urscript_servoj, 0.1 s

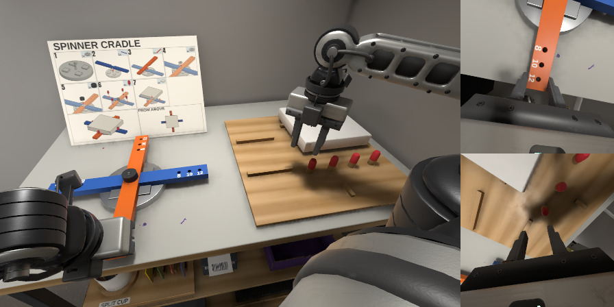R joints 80 103 -72 123 -84 95 96, 280 -433 104, 1 1 -100, -97 -25 -1, 41. L joints 110 14 -118 120 -106 56 -98, 369 -10 27, 30 -17 -94, -49 -87 0, 36. Torso joints 376. Base. Head -40 40. Camera 104 -55 399, 58 -49 -64, -65 -76 0
servoj([1.3957, 1.7980, -1.2635, 2.1443, -1.4575, 1.6553, 1.6733]) # right
rq_move(161) # right
servoj([1.9230, 0.2451, -2.0674, 2.0956, -1.8557, 0.9698, -1.7108]) # left
rq_move(172) # left
set_torso([0.376])
set_base([0.000, 0.000, 0.0000])
set_head([-0.7038, 0.7010])

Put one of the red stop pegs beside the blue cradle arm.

servoj([1.3888, 1.8406, -1.2698, 2.1346, -1.4595, 1.6476, 1.6205]) # right
rq_move(175) # right
servoj([1.9232, 0.2441, -2.0668, 2.0962, -1.8570, 0.9707, -1.7070]) # left
rq_move(252) # left
set_base([0.000, 0.000, 0.0001])
set_head([-0.7013, 0.7014])
